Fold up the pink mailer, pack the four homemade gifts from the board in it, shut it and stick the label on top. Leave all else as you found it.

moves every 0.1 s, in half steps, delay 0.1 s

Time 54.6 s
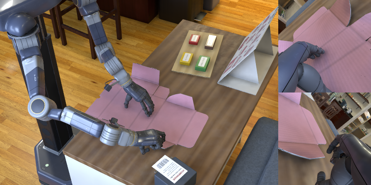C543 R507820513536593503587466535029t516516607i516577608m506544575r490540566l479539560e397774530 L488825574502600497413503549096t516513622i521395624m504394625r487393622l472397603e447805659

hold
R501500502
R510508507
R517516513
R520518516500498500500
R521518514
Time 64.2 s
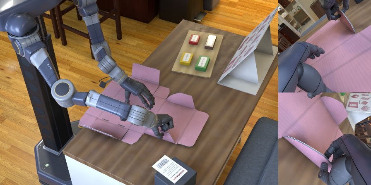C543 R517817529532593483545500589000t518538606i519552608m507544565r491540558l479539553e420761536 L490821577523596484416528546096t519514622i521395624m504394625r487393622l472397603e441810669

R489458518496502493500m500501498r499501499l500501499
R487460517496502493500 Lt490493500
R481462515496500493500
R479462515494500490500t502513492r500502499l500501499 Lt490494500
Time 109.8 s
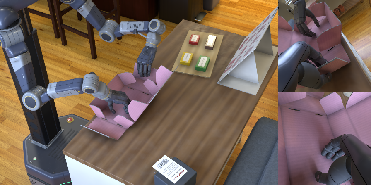C543 R467824575500600499594500534039t515520624i521574625m504574625r488575622l472577609e374804576 L494818632494599488546514588005t515465625i521447626m504442625r488446622l472439610e451797694

Ri499496500 L494476490505500497500t500499500m500504500l500506500
Rt502498500 L492470485507500496500m500505500r500501499l500506500
Rm499501500 L489468478510500494500m500505500
Ri500497500 L484462469512500493500t500491497i500506498m500500499r500502499l500506499
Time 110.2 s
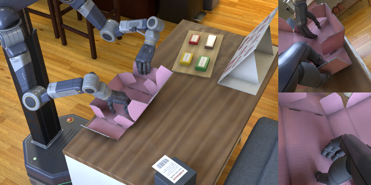C543 R467824575500600499594500534039t514520624i521573625m504575625r488575622l472577609e374804576 L493813630496600492546509588002t515465625i521449626m504447625r487448622l472446610e452796693

Rt502498501 L477460462515500492500t502480493i499511496m500501498
L473464455517500492500t503470487i499515493m500503497r501503499l501502499
Ri500498500m500500501 L474470453517500492500t504468486i499514494m500504498r501504498l502503499
Rt503498501m500499500 L482484468510498494500
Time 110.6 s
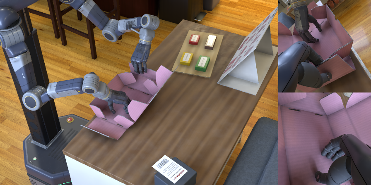C543 R467824575500600499594500534040t514520624i521573625m504576625r488575622l472577609e374804576 L488805622502600504547495588000t514464625i518452625m504449623r488449621l471447610e456792688

Ri500498500 L495498488i502514494r500503499
L508516515493500504500r500502499
Ri500498500 L519530535485500508500
Rm501499500 L524540540480498511500r501503499
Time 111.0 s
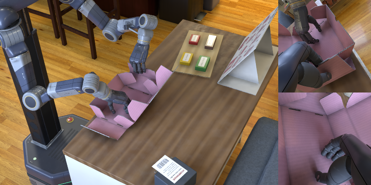C543 R467824575500600499594500534039t515520624i521574625m504575625r488575622l472577609e374804576 L488805622503600504547495588000t514464625i518452625m504450623r487449621l471447610e457791686

Rt503497500i500499500 L523544538480498511500
L520548533481500509500
Rm500499500 L516550525483500508500
Rt503497501i500499501 L508532515490498506500
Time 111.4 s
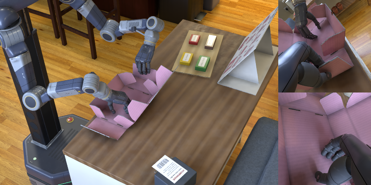C543 R467825575500600499594500534039t515520624i521574625m504575625r488575622l472577609e374804576 L493816630495599489547513588000t515463625i519451625m504450623r488449622l472449609e452797693

hold
Rt503496501
L499506498
Rm500501500 L501500498500500500500
hold
